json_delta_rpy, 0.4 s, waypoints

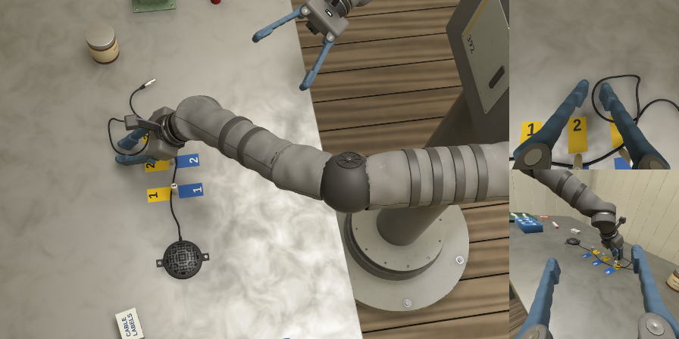R 449 -120 162, 74 67 -7, 64 -67 37, 124. L 794 -15 19, 66 -12 -74, -18 -98 0, 20. Camera 646 578 1271, -9 -38 -92, -99 13 4

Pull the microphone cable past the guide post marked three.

{"right": {"position": {"x": 0.3, "y": -0.1, "z": -0.2}}, "left": {"position": {"x": 0.0, "y": -0.1, "z": -4.0}, "rotation": {"roll": 0.1, "pitch": -0.1, "yaw": 0.0}, "grip": 0.08}}
